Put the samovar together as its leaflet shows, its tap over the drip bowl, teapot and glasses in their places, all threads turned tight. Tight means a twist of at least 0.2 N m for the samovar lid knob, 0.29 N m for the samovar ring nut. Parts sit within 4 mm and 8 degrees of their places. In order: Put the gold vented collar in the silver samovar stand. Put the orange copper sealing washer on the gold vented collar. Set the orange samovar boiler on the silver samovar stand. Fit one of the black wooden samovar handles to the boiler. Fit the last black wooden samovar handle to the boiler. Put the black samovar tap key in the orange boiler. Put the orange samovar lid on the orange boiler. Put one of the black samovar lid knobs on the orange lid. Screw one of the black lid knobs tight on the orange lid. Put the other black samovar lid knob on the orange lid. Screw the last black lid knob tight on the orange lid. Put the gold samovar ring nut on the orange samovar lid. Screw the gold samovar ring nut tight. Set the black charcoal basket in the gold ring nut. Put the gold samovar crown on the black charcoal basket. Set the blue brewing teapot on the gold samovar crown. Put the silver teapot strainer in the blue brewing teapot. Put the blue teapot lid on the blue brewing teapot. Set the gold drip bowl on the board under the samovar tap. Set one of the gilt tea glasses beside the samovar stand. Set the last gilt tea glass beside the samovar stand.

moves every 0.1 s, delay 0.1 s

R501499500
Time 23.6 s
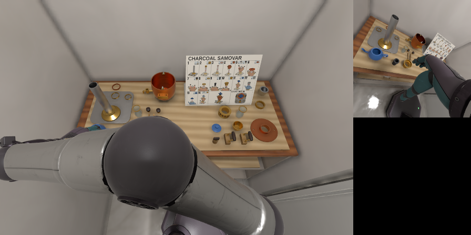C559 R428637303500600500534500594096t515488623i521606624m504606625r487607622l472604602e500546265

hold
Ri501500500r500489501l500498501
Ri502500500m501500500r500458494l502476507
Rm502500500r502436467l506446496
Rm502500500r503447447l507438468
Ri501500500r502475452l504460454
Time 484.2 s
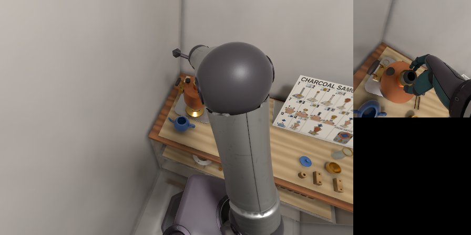C559 R533642392498600500544501590054t515512624i524581626m506580625r490540559l479539554e526542291

R501488499l500501503
R501481499r500499505l500500503
R501478498r500500502
R501481498
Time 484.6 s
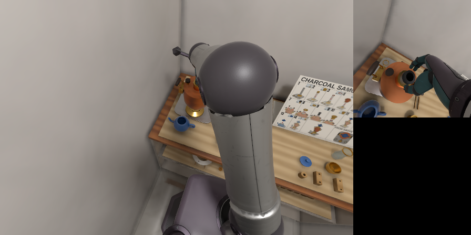C559 R533640392498600500544501590053t515513624i524580626m506580625r490540565l478540558e526541290

Rl501500501
R500494499
hold
hold
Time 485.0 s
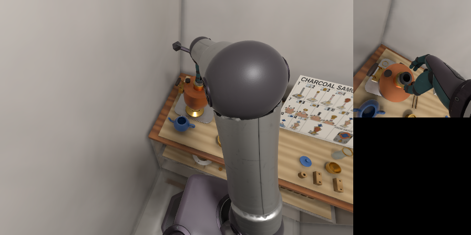C559 R533635392498600500544501590052t515513624i524580626m506580625r490540566l479539559e528539288

hold
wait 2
R508494493500496500500t500489500i500512500m500512500
R517490486500490500500t500479500i500520500m500522500
R527487476500480500500i499517500
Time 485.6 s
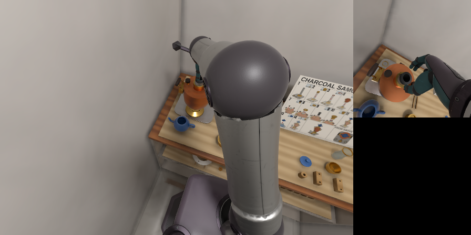C559 R533635391498600500543501590056t515511624i524582626m506582625r490540566l479539559e529539288

R533489469500473500500t500487499
R533492467500469500500t500496499i500505499m500504500
R530496468500468500500e551487477
R526498470500468500500e544492480
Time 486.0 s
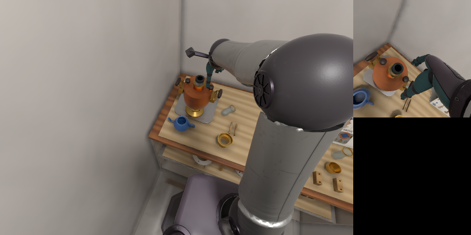C559 R543631383499600499517501598095t515491624i523600626m506602625r490540566l479539559e544532281

R523501472501468500500e540495484
R522503473501468500500
R523505472501467500500
R524510469500464500500
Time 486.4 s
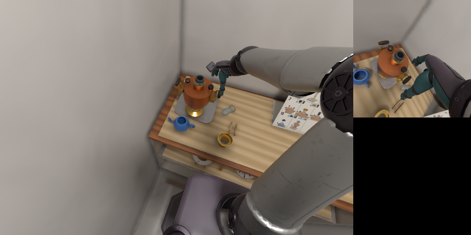C559 R551632374499600499481501598096t515491624i524603625m506603626r490540566l479539559e558530275

R524515467501460500500
R523523465501457501500
R521531464501456501500
R518543463501457501500
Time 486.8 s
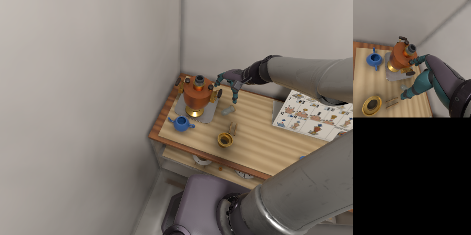C559 R559636364501600499441501581096t515491624i524603625m506603626r490540566l479539559e572532274

R516553461500462501500
R514561459500474500500
R513565458500486500500
R512567460
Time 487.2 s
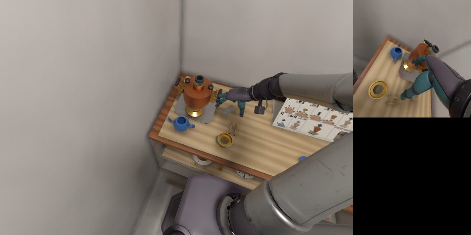C559 R564653352500600500412500548096t515491624i524603625m506603626r490540566l479539559e587539279

R511568465
R509566473e542540517
R506560481e538541518
R503548489
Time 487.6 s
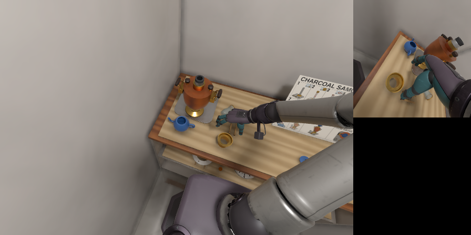C559 R568676340500600500410500544096t515491624i524603625m506603626r490540566l479539559e602550284

R501535495
R500520498
hold
hold
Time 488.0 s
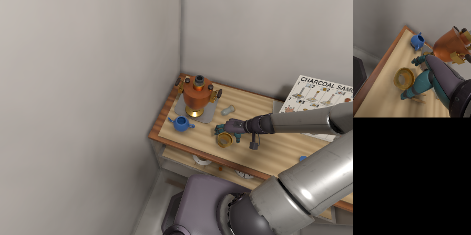C559 R569690337500600500410500544096t515491624i524603625m506603626r490540566l479539559e610561289

hold
R500499499
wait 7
R499500499
hold
hold
hold
R500504500
R500508501
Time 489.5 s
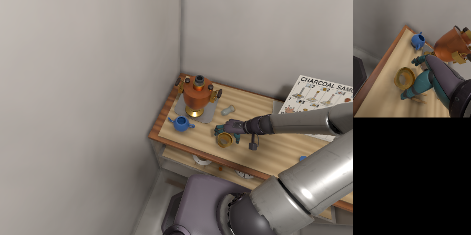C559 R569690337500600500410500544096t515491624i524603625m506603626r490540566l479539559e610561289

R500513501
R500516500
R500516499
R500513499
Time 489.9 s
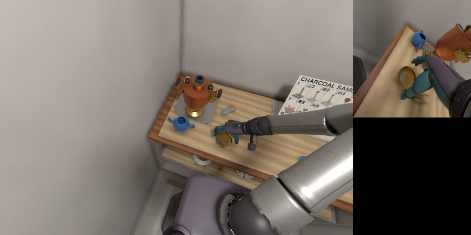C559 R569694338500600500410500544096t515491624i524603625m506603626r490540566l479539559e612565291

R500508499
hold
R500501499
hold
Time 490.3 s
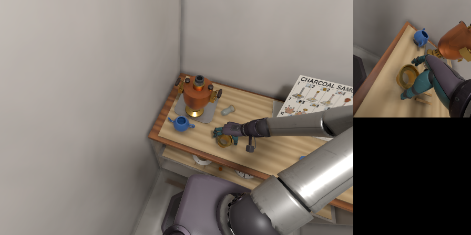C559 R569698338500600500410500544096t515491624i524603625m506603626r490540566l479539559e614568292

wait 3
Rt500507501i500494501m500496500
hold
Rt500506500i500494500m500496500
Rt500503500i500497500m500496500
Rt500503500i500497500m500495500
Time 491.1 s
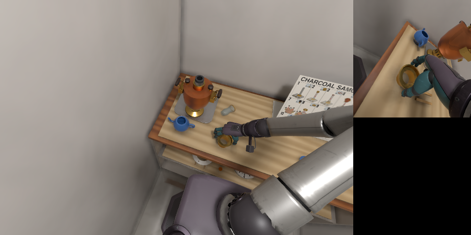C559 R569698338500600500410500544084t515498625i524596626m506599625r490540566l479539559e614568292

Rt500504500i500496500
Rm500495500
Rt500503500i500497500m500495500
Rt499504500i500496500m500495500
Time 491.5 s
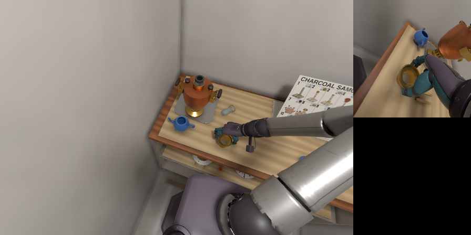C559 R569698338500600500410500544076t516502625i524592626m506593625r490540566l479539559e614568292

Rt499499500i500501500m500495500
Rm500495500
Rt500507500i500498500m500497499r500500499
Rt501518500i499492500m500494499r500500497l500500498
Rt501525499i499488500m500491499
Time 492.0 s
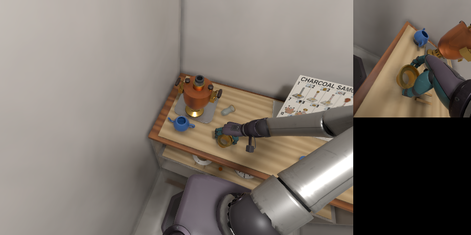C559 R569698338500600500410500544075t515501625i524592626m506589625r490540566l479539559e614568292

R500497499t501522499m500490499r500500497l501500497
R500492499t501523499i499488500m500487499r500500497
R500487499r500500497l501500498
R499485499r500500497l500500498
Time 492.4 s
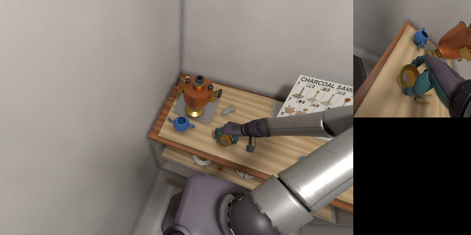C559 R569697338500600500410500544070t515505625i524591625m506590625r490540562l479539556e614568292

R500487499r500500497l500500498
R500491500
Rr500501497l500501498
hold
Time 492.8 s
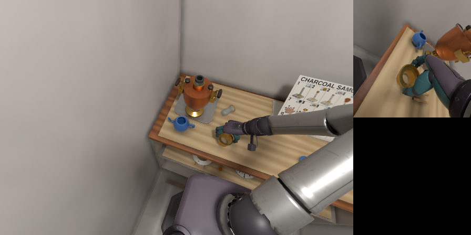C559 R569693338500600500410500544070t515504625i524590625m506589625r491540559l479539554e612564290

hold
Rr499501499l500501499
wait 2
R497491502r500501499l500501499
R495481506
